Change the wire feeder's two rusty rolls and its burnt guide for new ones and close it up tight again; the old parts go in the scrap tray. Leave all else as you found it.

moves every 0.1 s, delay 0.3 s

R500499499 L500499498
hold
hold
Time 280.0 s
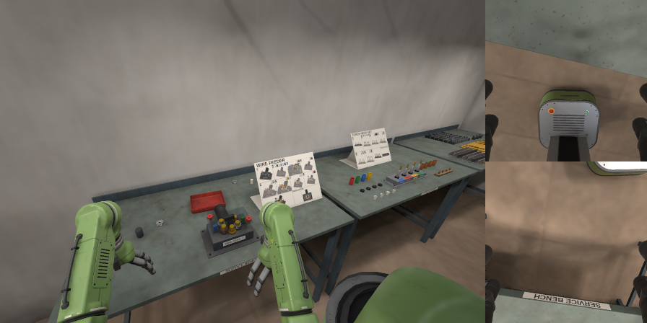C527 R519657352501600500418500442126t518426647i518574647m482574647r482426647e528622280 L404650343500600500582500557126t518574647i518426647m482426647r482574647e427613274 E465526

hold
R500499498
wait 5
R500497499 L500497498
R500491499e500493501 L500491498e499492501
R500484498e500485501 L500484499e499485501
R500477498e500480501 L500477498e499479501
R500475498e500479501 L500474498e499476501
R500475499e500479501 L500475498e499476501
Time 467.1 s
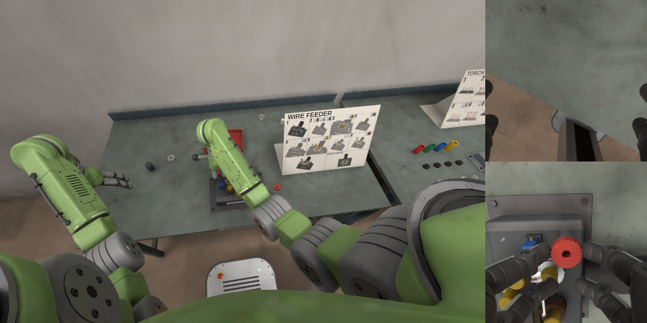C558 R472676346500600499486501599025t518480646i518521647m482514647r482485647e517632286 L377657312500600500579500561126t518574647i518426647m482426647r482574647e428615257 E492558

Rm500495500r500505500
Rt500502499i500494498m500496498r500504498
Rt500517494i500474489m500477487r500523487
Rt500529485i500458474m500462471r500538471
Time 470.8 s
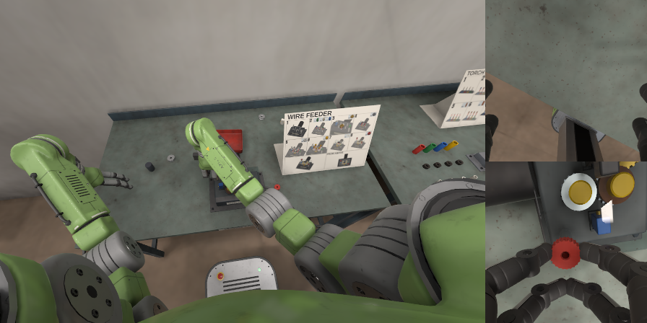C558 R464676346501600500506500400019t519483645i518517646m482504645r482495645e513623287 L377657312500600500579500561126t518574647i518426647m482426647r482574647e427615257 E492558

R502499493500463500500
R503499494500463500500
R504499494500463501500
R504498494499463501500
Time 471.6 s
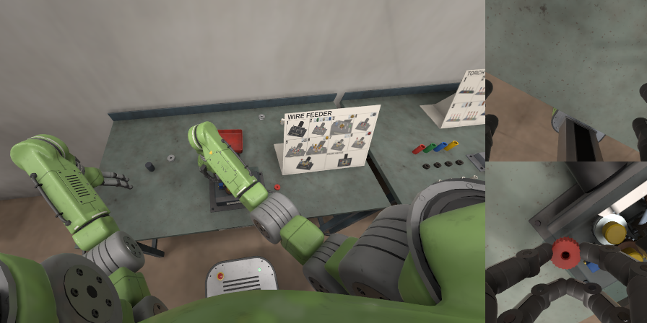C558 R466676342500600501592501461019t519483645i518517646m482504645r482495645e516621283 L377657312500600500579500561126t518574647i518426647m482426647r482574647e428615257 E492558

R505497497500463500500i501452467
R506497498500463500500i501452466
R506497500500463501500i501452466
R507496500500463501500i501452466
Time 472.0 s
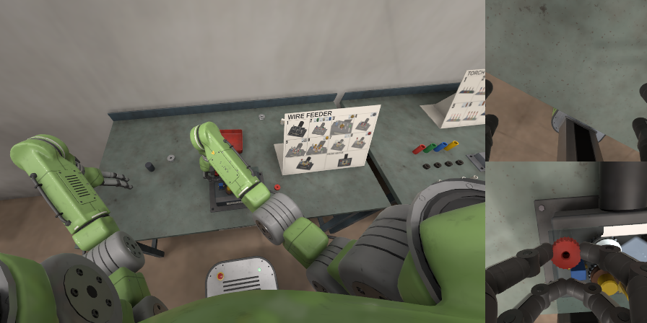C558 R468676341500600501599500516019t519483645i518518646m482504645r482495645e518620282 L377657312500600500579500561126t518574647i518426647m482426647r482574647e428615256 E492558

R506496500500466500500i501452466
R504496501500473500500i501452466
R504495500500481501500i501452466
R503495499500491501500i502452466
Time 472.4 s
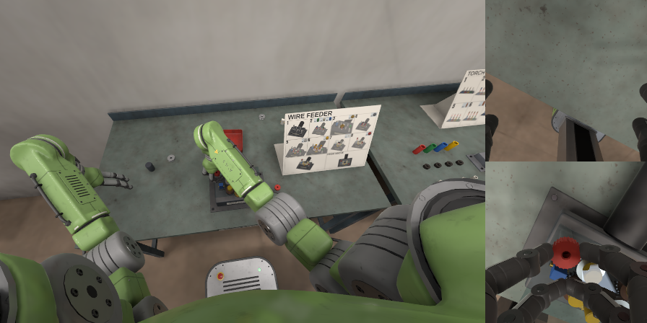C558 R471676342499600500575500566019t519483645i518518646m482504645r482495645e520618281 L377657312500600500579500561126t518574647i518426647m482426647r482574647e428615256 E492558

R502496498i502452466
Ri502452466
Ri502452466
Ri502452466
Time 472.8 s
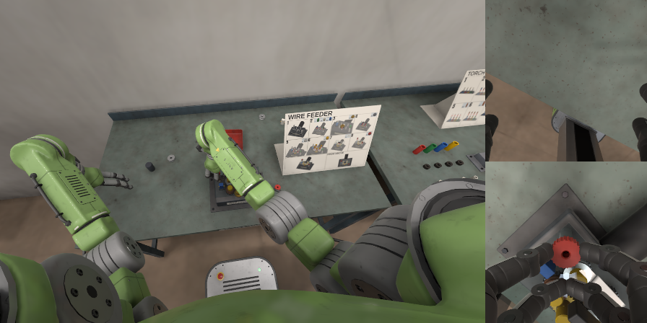C558 R472676343500600500553501585019t519483645i518518646m482504645r482495645e520616282 L378657312500600500579500561126t518574647i518426647m482426647r482574647e428615256 E492558

Ri502452466
Ri502452466
Ri502452466
Ri502452466
Ri502452466
Rt499521490i502467483m500471481r500529481
R502497498t500504499i500494499m500494498r500506498
R502498498t500499500i500501500m500501500r500499500
R502499498t500499500
R501500498500503500500t500499499i500501499m500501499r500499499
R500500498500510500500t500498499i500501499m500501499r500499499
R499500498500520500500t500492500i500506499m500510500r500490500
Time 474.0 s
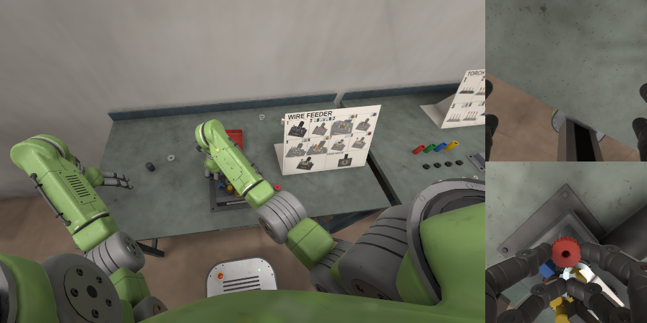C558 R472676343500600500552500585022t519481646i518520647m482506646r482494646e520616282 L378657312500600500579500561126t518574647i518426647m482426647r482574647e428615256 E492558

R498499497500529500500t500491501i500508500m500517501r500483501
R497500495500535500500t500494501i500505500
R497500495500537500500t500499501i500501500m500510501r500490501
R497500496500537500500t500502501m500505501
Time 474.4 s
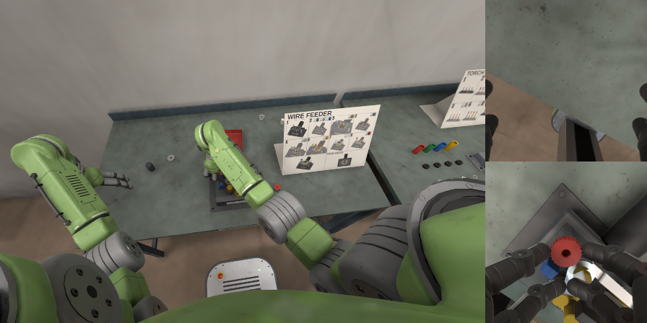C558 R471676343500600500565500576029t519478645i518522646m482509645r482491645e519617283 L377657312500600500579500561126t518574647i518426647m482426647r482574647e428615257 E492558

R496499497501537500500
R495500498501537500500
R495500499500537500500
R495499501500536501500
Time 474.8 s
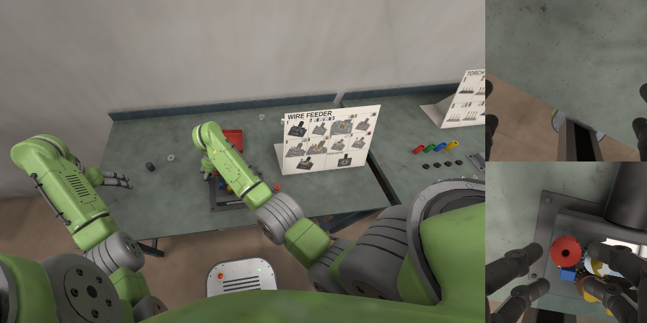C558 R469676342500600500595500532038t519473647i518527646m482524646r482476646e518619282 L377657312500600500579500561126t518574647i518426647m482426647r482574647e428615257 E492558

R495498501500536501500
R496499501500537500500
R496499502500537500500
R496499503500537500500
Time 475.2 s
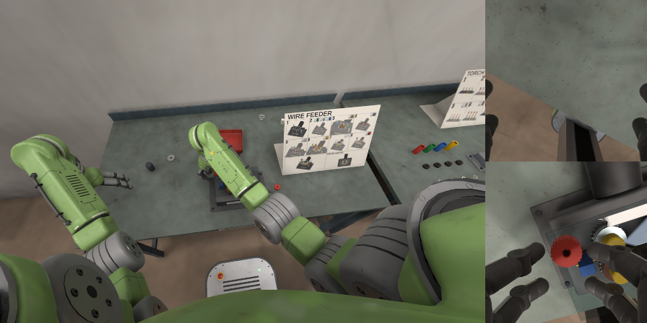C558 R467676342500600501597500477037t519474647i518527646m482525647r482475646e517621283 L377657312500600500579500561126t518574647i518426647m482426647r482574647e428615257 E492558

R497500503500537500500
R497500503501537500500
R499499504501537500500
R500499504500537500500
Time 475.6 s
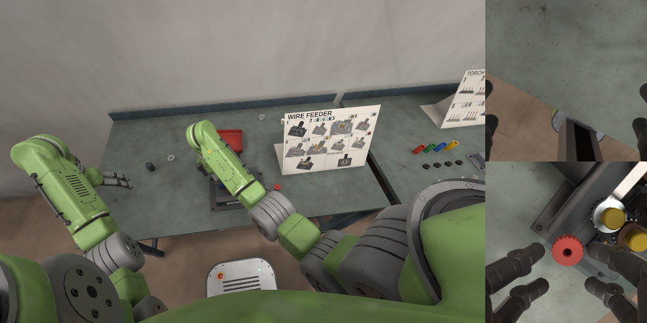C558 R465676343500600500570500429037t519474647i518527646m482525647r482475646e515622285 L377657312500600500579500561126t518574647i518426647m482426647r482574647e428615257 E492558

R501499505500537500500
R501499505500537500500
R502498505500537501500
R503498504500537501500
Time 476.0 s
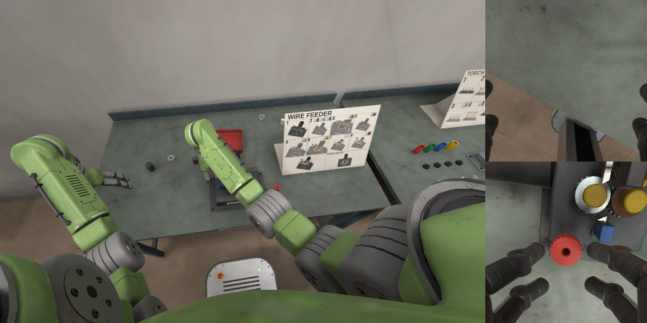C558 R464676345501600500522500402037t519474647i518527646m482525647r482475646e514623287 L377657312500600500579500561126t518574647i518426647m482426647r482574647e428615257 E492558

R503499504500537500500
R504499504500537500500
R505499504500536500500
R505499503500536500500
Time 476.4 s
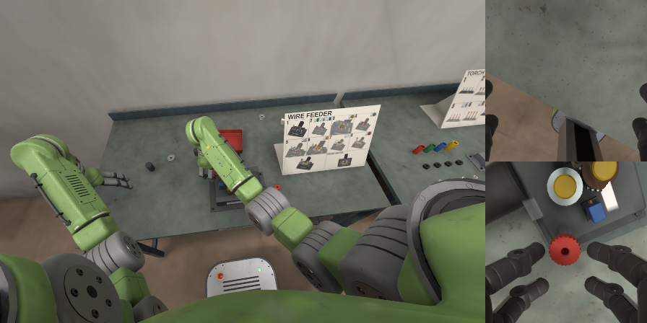C558 R464676347500600500467500406037t519474647i518527646m482525647r482475646e513624288 L377657312500600500579500561126t518574647i518426647m482426647r482574647e428615257 E492558

R506500502500537500500
R507500501500537500500
R508499501500537500500
R508499501500537500500
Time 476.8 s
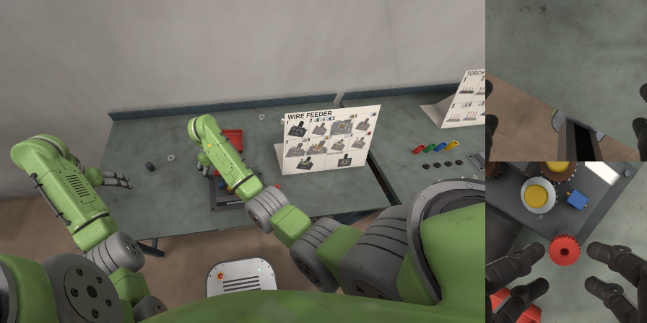C558 R465676349501600499422500437037t519474647i518527646m482525647r482475646e513625290 L377657312500600500579500561126t518574647i518426647m482426647r482574647e428615257 E492558

R507499500500537500500
R506500498500537500500
R506500497500537500500
R507499497500537500500
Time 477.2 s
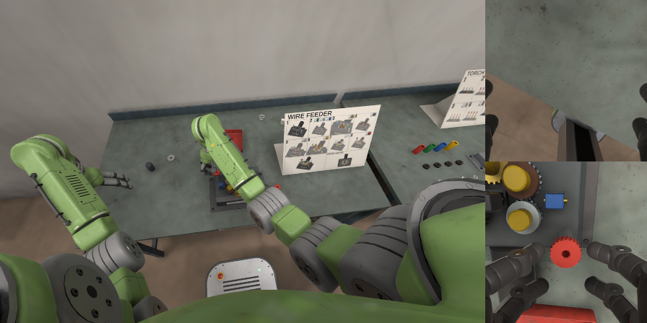C558 R468676350500600499401500488037t519474647i518527646m482525647r482475646e514627290 L377657312500600500579500561126t518574647i518426647m482426647r482574647e428615257 E492558

R506500497500537500500
R505500496500537500500
R505499496500537500500
R505499495500537500500
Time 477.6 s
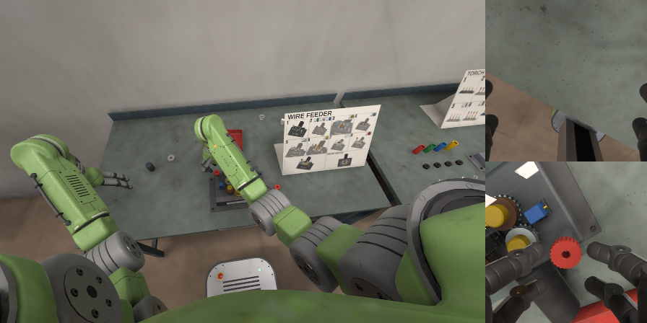C558 R470676349500600499410500543037t519474647i518527646m482525647r482475646e516629289 L377657312500600500579500561126t518574647i518426647m482426647r482574647e428615257 E492558

R504500494500536500500
R503500494500534500500
R502499495500527500500
R502499496500518500500
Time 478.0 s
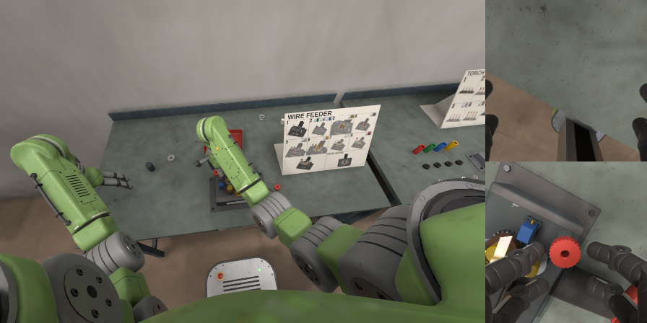C558 R472676348499600499446500584037t519474647i518527646m482525647r482475646e517631287 L377657312500600500579500561126t518574647i518426647m482426647r482574647e428615257 E492558

R501499498500508500500
R501499499
hold
R502499499500500500500
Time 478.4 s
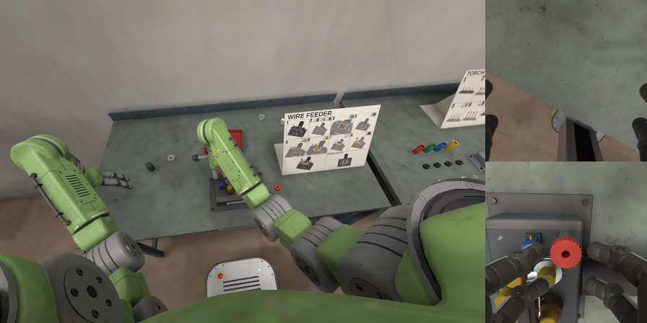C558 R472676346499600500484500599037t519474647i518527646m482525647r482475646e518632286 L377657312500600500579500561126t518574647i518426647m482426647r482574647e428615257 E492558

Rt499505500i500496501m500495500r500504501
R501499499t499506500
Rt500506500i500495500m500495500r500505500
Rt500506500i500494500m500495500r500506500
Rt500506500i500494500m500495500r500506500
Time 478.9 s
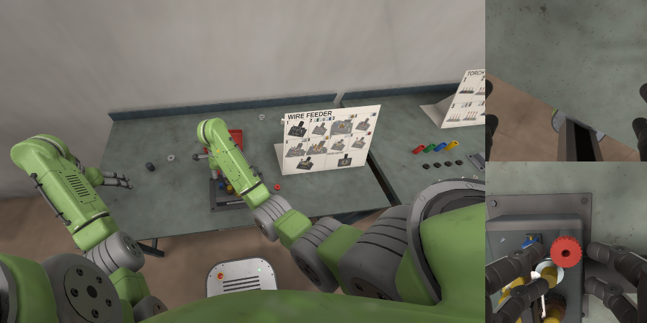C558 R472676346499600499486500599035t519475647i518526646m482525647r482475647e518632286 L377657312500600500579500561126t518574647i518426647m482426647r482574647e428615257 E492558

Rt500501500i500495500m500495500r500506500
Rt500500499i500500499m500495500r500506499
Rm500495500r500506500
Ri500500499m500495500r500506500
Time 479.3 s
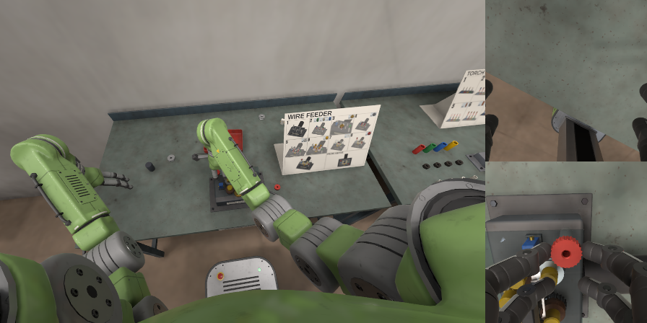C558 R472676346499600499486501599023t518481647i518521647m482518647r482482647e518632286 L377657312500600500579500561126t518574647i518426647m482426647r482574647e428615257 E492558

Rm500494500r500505500
Rm500494500r500506500
Rm500494500r500505500
Rt500504499i500495499m500494498r500505498
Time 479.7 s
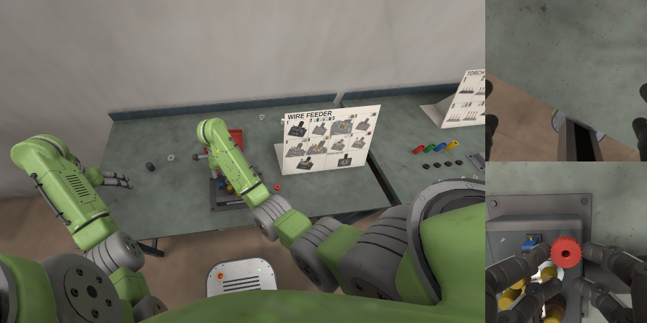C558 R472676346499600499486501599025t518480647i518521647m482512647r482489647e518632286 L377657312500600500579500561126t518574647i518426647m482426647r482574647e428615257 E492558

Rt500519492i500474489m500476485r500524485
Rt500531483i500458475m500461469r500539469
Rt500536478i500453467m500457462r500543461
Rt500535479r500543463
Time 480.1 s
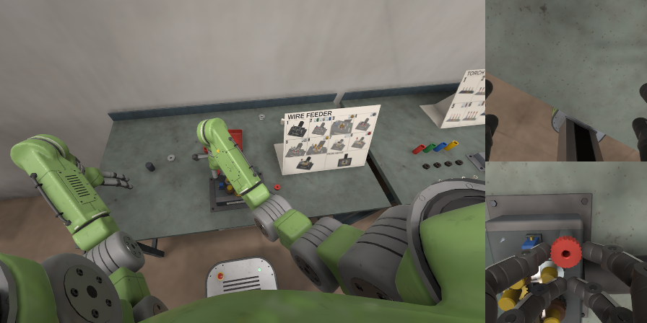C558 R472676346499600499486500599023t518481647i518520646m482506647r482494647e518632286 L377657312500600500579500561126t518574647i518426647m482426647r482574647e428615257 E492558

Ri500453468
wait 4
R501497500
hold
hold
R501497501500492500500
R501497502500483500500
R500498504500474501500
R499498505500467501500
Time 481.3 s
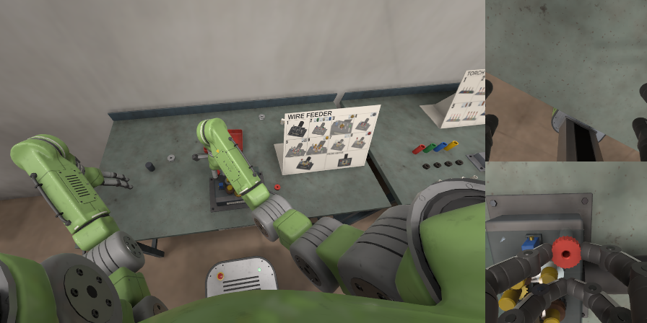C558 R472676346500600499486501599019t518483646i518518646m482505645r482496645e518632286 L377657312500600500579500561126t518574647i518426647m482426647r482574647e428615257 E492558

R498497505500464501500
R497497505500463500500
R496497505501463500500
R496497504501463501500
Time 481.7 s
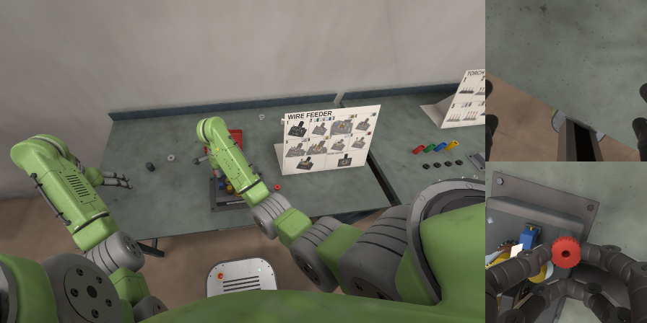C558 R472676348500600499451501587019t518483646i518518646m482505645r482496645e517631287 L377657312500600500579500561126t518574647i518426647m482426647r482574647e428615257 E492558

R495497503500463501500
R495497502500463500500
R494497501500463500500e496490503
R494497501500463501500
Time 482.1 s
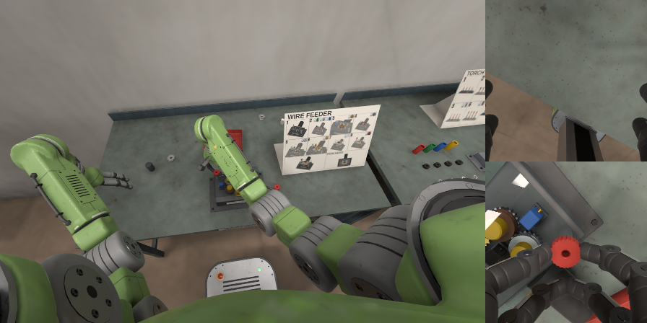C558 R470676349500600499412501548019t518483646i518518646m482505645r482496645e516629289 L377657312500600500579500561126t518574647i518426647m482426647r482574647e428615257 E492558

R494497500500463501500
R494497499500463501500
R495497498500463500500
R495497497500463500500
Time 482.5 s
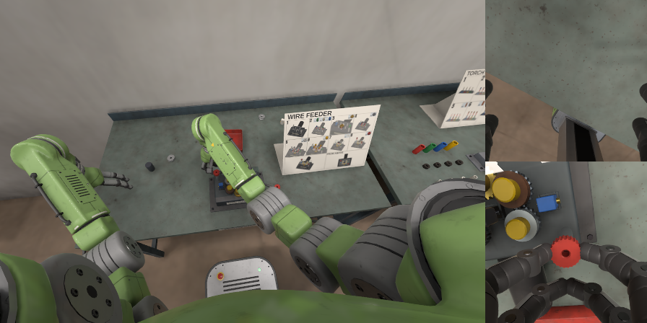C558 R468676350501600499400501495019t519483646i518518646m482505645r482496645e514626290 L377657312500600500579500561126t518574647i518426647m482426647r482574647e427615257 E492558

R496496496500463500500
R496496495500463500500
R496496495500463501500
R497497494500463501500
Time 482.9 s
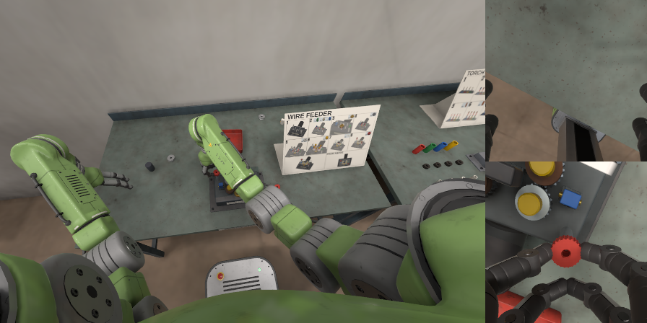C558 R466676349501600500418501443019t519483646i518518646m482505645r482496645e513624290 L377657312500600500579500561126t518574647i518426647m482426647r482574647e428615257 E492558

R498497494500463500500
R498496493500463500500
R499496493500463500500
R500497493500463500500
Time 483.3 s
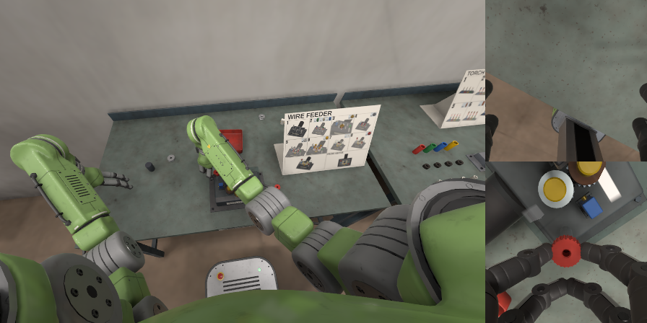C558 R464676348500600500461500408019t519483646i518518646m482505645r482496645e513623288 L377657312500600500579500561126t518574647i518426647m482426647r482574647e428615257 E492558

R501497492500463500500
R502497492500463500500
R503497493500462500500
R503497493500463500500
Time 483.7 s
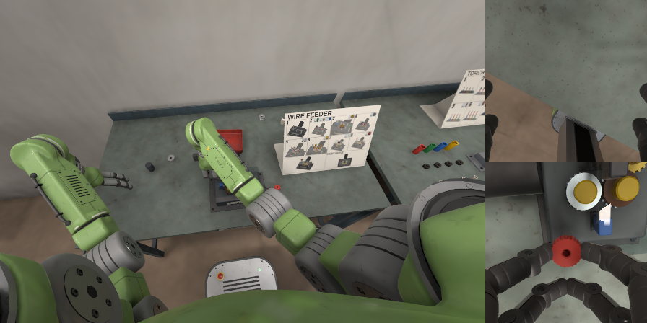C558 R464676345500600500515500401019t519483646i518518646m482505645r482496645e514623286 L377657312500600500579500561126t518574647i518426647m482426647r482574647e428615257 E492558

R504497493501463500500
R505497494501463500500
R507500495500463499500
R507500497500463499500
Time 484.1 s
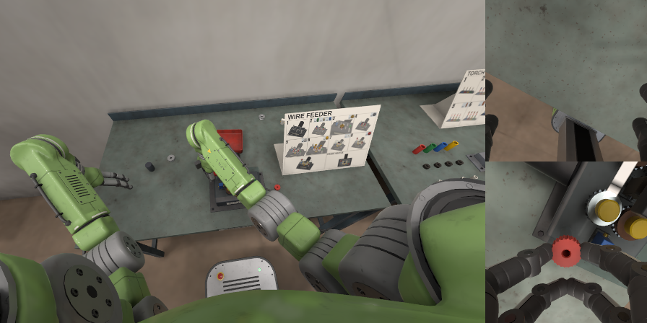C558 R465676343500600500566500424019t519483646i518518646m482505645r482496645e515622284 L377657312500600500579500561126t518574647i518426647m482426647r482574647e428615256 E492558

R507500498500463499500
R507499498499463500500
R507499499499463500500
R507499500500463500500
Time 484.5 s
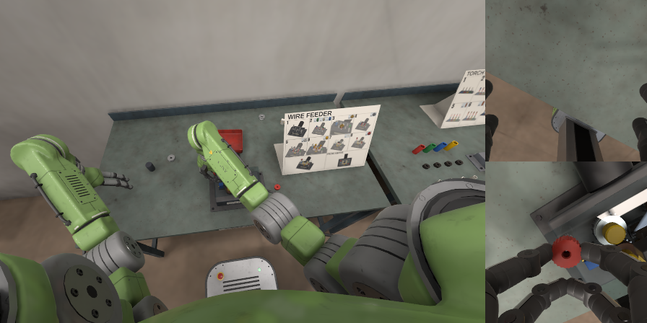C558 R466675342500600501596501471019t518483646i518518646m482505645r482496645e517621283 L377657312500600500579500561126t518574647i518426647m482426647r482574647e428615257 E492558

R506499501500463500500
R506498502500463500500
R505498503500463500500
R505498502500465500500
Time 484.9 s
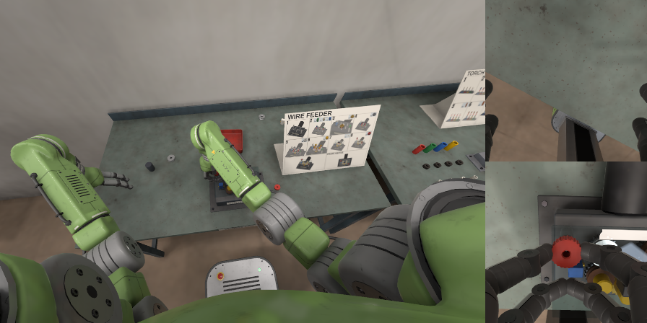C558 R469675341500600500597500526019t518483646i518518646m482505645r482496645e518619282 L377657312500600500579500561126t518574647i518426647m482426647r482574647e428615257 E492558

R504498501500471500500
R503498501500479501500
R502499500500489501500
hold
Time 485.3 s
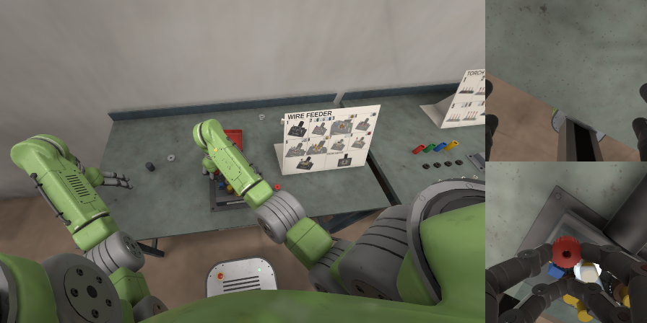C558 R471675343500600500569500573019t518483646i518518646m482505645r482496645e519616283 L377657312500600500579500561126t518574647i518426647m482426647r482574647e428615257 E492558

R501499499
hold
hold
hold
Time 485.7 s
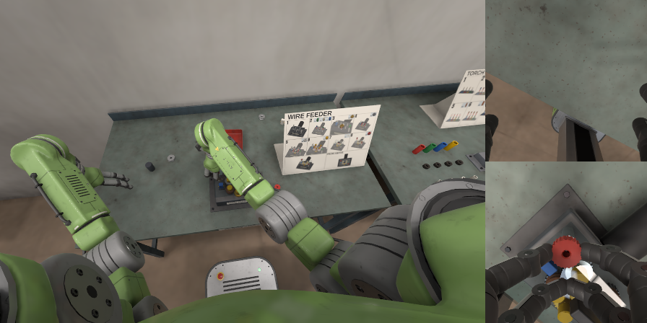C558 R471674343499600500553501585019t518483646i518518646m482505645r482496645e519616283 L377657312500600500579500561126t518574647i518426647m482426647r482574647e428615257 E492558

hold
R502499499500499500500
R501500499t500534480i500453467e499505501
R501493500
R499485499500502500500
R490488497501508500500
R482497494500515500500
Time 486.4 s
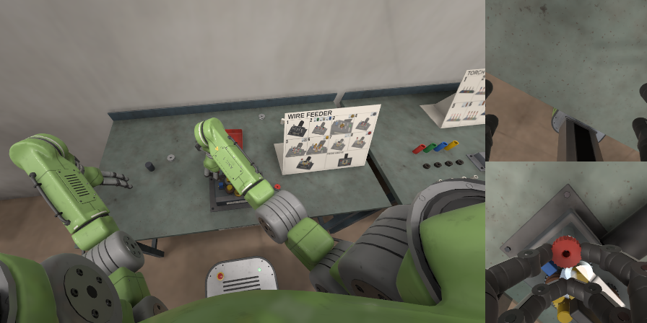C558 R471673343499600499553501585019t518483646i518518646m482505645r482496645e519615283 L377656312500600500579500561126t518574647i518426647m482426647r482574647e428614257 E492558

R477500494500517500500
R476500494500518500500
R475500494500518500500
R475500494500518501500
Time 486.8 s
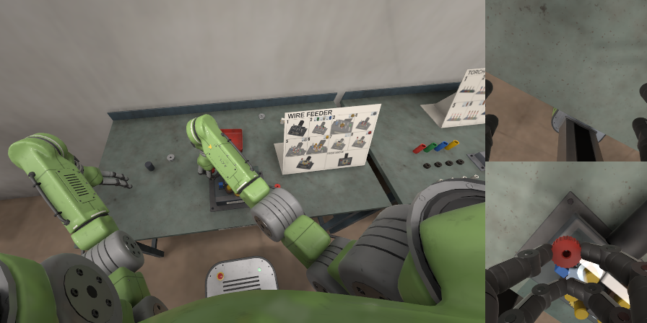C558 R465670342499600500565501576019t518483646i518518646m482505645r482496645e516614284 L377656312500600500579500561126t518574647i518426647m482426647r482574647e427614257 E492558

R476500493501518501500
R476500492501518500500
R476500492500517500500
R476500492500517501500
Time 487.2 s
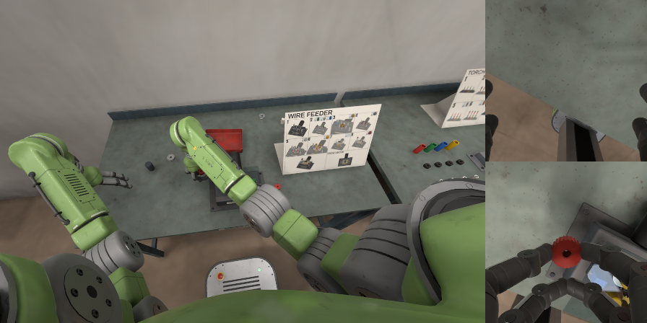C558 R454670340500600500583500556019t518483646i518518646m482505645r482496645e510614285 L377656312500600500579500561126t518574647i518426647m482426647r482574647e428614257 E492558

R478503493500518501500
R482507495501518501500
R490514497501518501500
R498519499500518501500
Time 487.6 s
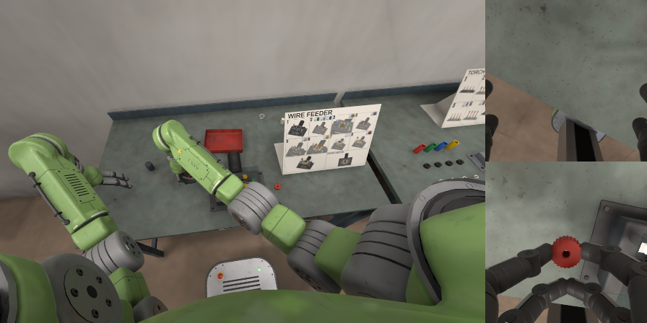C558 R443671337500600500595500532019t518483646i518518646m482505645r482496645e503613287 L377656312500600500579500561126t518574647i518426647m482426647r482574647e428614257 E492558

R502522499500518501500
R503523498501518501500
R502523498501518500500
R500523498500517500500
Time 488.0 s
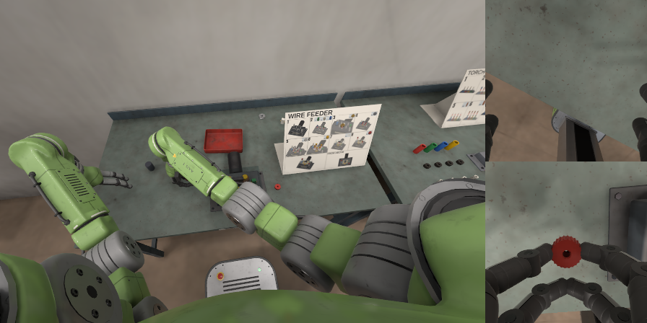C558 R439678336500600500600500505019t518483646i518518646m482505645r482496645e500614287 L378656312500600500579500561126t518574647i518426647m482426647r482574647e428614257 E492558

R501523499500517501500
R502524499501518501500
R502524500501518500500
R502524500500517500500
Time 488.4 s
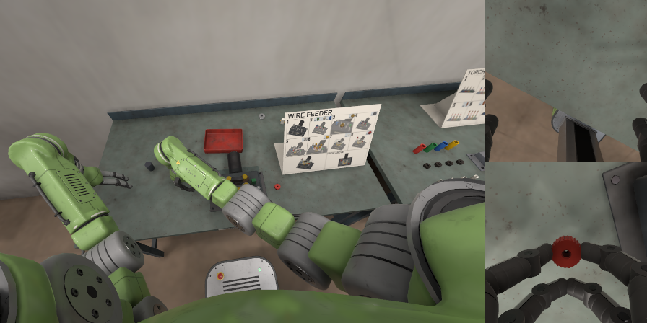C558 R439688336500600500598500478019t518483646i518518646m482505645r482496645e499618287 L377656312500600500579500561126t518574647i518426647m482426647r482574647e428614257 E492558

R502520500500514501500
R502514499501510501500
R501506499501505501500
hold
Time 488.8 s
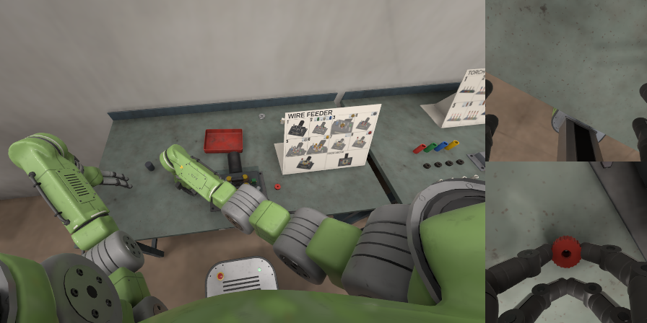C558 R440699336501600500589499454019t518483646i518518646m482505645r482496645e498620288 L378656312500600500579500561126t518574647i518426647m482426647r482574647e428614257 E492558

R501499499
R501499499500500500500
hold
R501499499
hold
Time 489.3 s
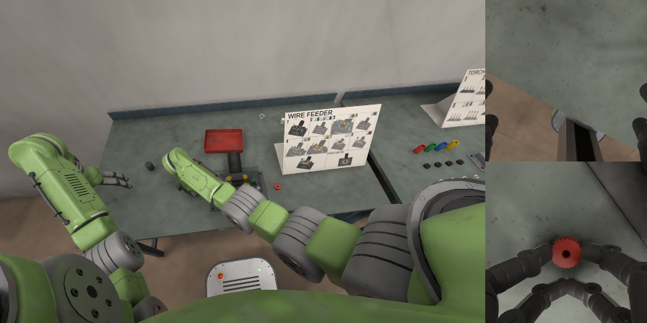C558 R440702336500600501585501448019t518483646i518518646m482505645r482496645e498621288 L378656312500600500579500561126t518574647i518426647m482426647r482574647e428614257 E492558

hold
R501498499
hold
R501498499
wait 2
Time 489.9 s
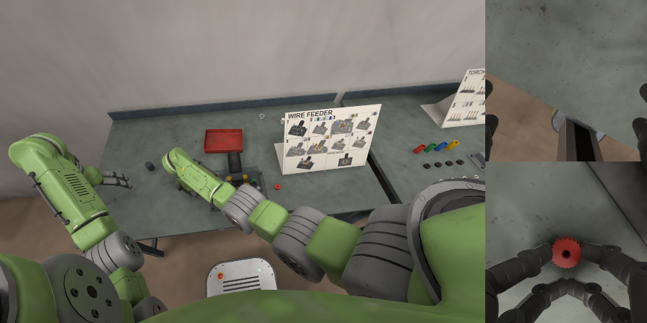C558 R440702336500600501585500448019t518483646i518518646m482505645r482496645e498620288 L378656312500600500579500561126t518574647i518426647m482426647r482574647e428614257 E492558

R502499499
hold
R501500499
hold
R501501499
R502501499
R502501499
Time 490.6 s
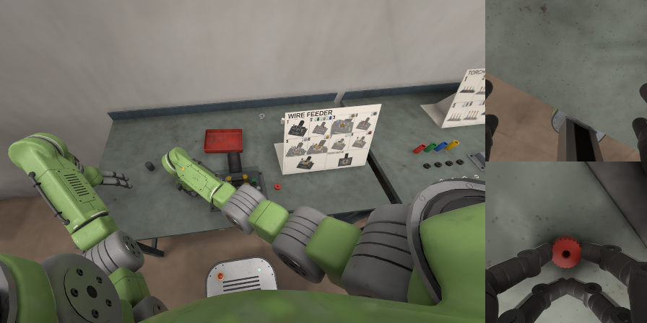C558 R440702336500600501585500448019t518483646i518518646m482505645r482496645e498620288 L378656312500600500579500561126t518574647i518426647m482426647r482574647e428614257 E492558

R502501500
hold
R501500499
hold
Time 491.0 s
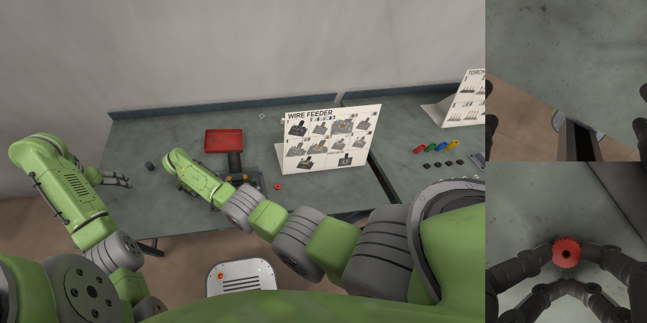C558 R440702336500600501585500448019t518483646i518518646m482505645r482496645e498621288 L378656312500600500579500561126t518574647i518426647m482426647r482574647e428614257 E492558

R501500499i500453465
R501501499
hold
R501499499
hold
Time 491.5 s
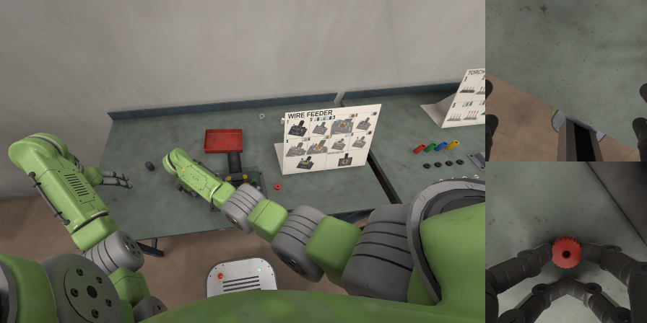C558 R440703336500600501585500448019t518483646i518518646m482505645r482496645e498620289 L378656312500600500579500561126t518574647i518426647m482426647r482574647e428614257 E492558

hold
hold
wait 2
Rt500525488i500464480m500467477r500533477
Rt500508497i500488496m500489495r500511495
